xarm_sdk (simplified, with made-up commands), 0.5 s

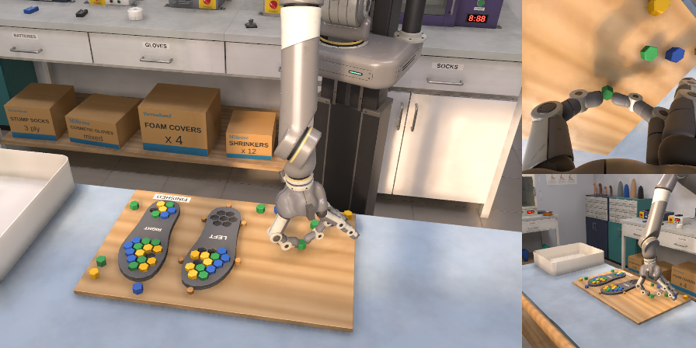R 535 146 42, -8 6 -99, -76 64 10, 13, tips 0 -22 158, 30 118 163, 0 14 160, -30 118 162. Base. Camera 1385 535 862, -71 -42 -56, -52 86 1
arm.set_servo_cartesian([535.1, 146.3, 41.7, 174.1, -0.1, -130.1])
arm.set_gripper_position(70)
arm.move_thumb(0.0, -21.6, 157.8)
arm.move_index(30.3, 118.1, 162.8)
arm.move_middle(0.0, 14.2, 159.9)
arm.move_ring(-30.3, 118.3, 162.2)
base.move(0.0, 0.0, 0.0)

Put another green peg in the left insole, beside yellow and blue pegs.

arm.set_servo_cartesian([571.3, 100.3, 63.8, 175.2, -0.4, -138.7])
arm.set_gripper_position(0)
arm.move_thumb(0.0, -19.2, 157.0)
arm.move_index(30.3, 120.2, 161.1)
arm.move_middle(0.0, 11.5, 158.6)
arm.move_ring(-30.3, 116.1, 163.6)
base.move(0.1, 0.0, 0.0)
